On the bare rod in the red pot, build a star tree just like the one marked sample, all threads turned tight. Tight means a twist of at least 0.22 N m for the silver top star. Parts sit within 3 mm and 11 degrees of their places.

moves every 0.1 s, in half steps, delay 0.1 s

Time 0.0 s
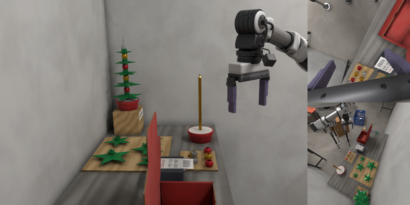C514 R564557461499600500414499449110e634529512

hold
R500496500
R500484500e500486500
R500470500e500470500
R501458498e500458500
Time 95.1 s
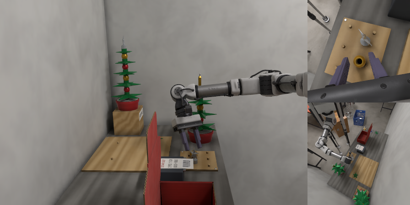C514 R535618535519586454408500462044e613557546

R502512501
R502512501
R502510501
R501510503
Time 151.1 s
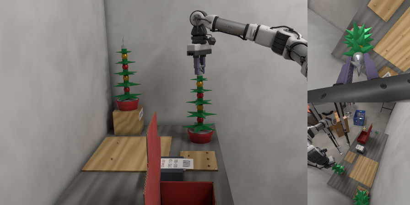C514 R550551588500600500426500433025e625518545

R500500500500614500500
R500500500500620500500
R500500500500622500500
R500500500501622498500
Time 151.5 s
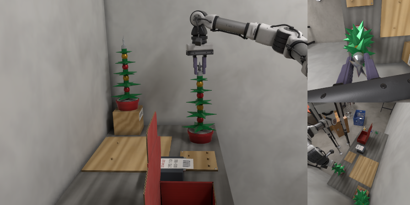C514 R550551589500600500400500507025e626517545

R500500500501622498500
R500500500500622500500
R500500500500622500500
R500500500500622500500
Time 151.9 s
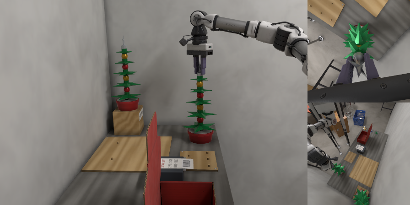C514 R550551588500600500443500582025e626514544

R500502500500622500500
R497502501501622498500
R497502501501622498500
R499502502500622500500
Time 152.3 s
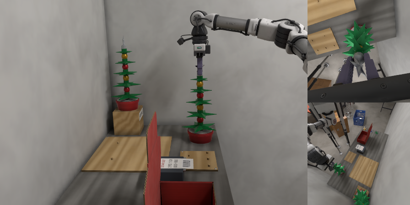C514 R550551588500600500528500596025e626511543

R499502502500624500500
R499502502501624498500
R499502502501622498500
R499502502501622498500
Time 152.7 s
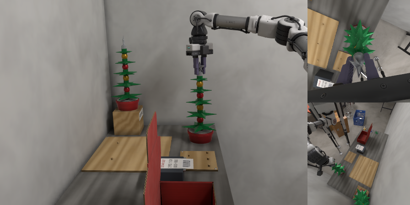C514 R550552588500600500593500538025e626508542

R499502502501622498500
R499502502501622498500e499496497
R499502502501622498500
R499502502501622498500e498500499
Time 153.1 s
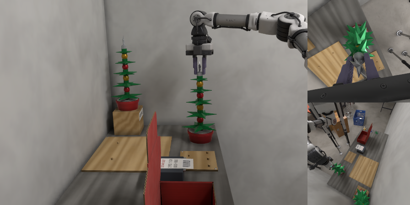C514 R550552588500600500588500452025e626505541

R501502503501622498500e498506504
R502502501501622498500
R502502501500612500500
R500502500500584500500
